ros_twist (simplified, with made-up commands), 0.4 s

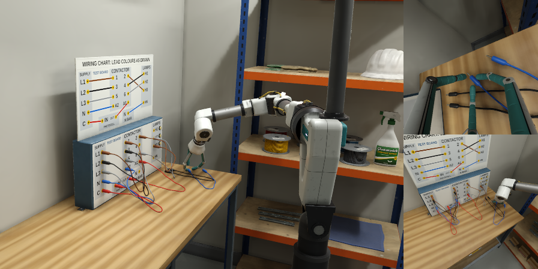R 518 -670 878, 27 -50 -82, -39 72 -57, 28, tips 0 -19 200, 17 12 199, -15 15 199. Base. Camera 269 1230 1525, 10 -97 -24, -99 -11 5

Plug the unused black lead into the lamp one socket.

twist: {linear: {x: -0.016, y: 0.059, z: 0.049}, angular: {x: 0.00, y: 0.00, z: 0.00}}
gripper: {position: 0.027}
thumb: {thumb_x: 0.000, thumb_y: 0.000, thumb_z: 0.000}
index: {index_x: -0.006, index_y: -0.009, index_z: 0.003}
middle: {middle_x: 0.000, middle_y: -0.015, middle_z: 0.000}
cmd_vel: {linear: {x: 0.000, y: 0.000}, angular: {z: 0.000}}
